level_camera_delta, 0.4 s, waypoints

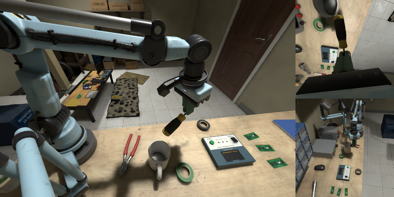R 146 272 270, 18 98 10, -48 0 88, 5. Camera 477, 0 63 77, 100 0 0

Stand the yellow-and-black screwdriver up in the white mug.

R452469439513535464495
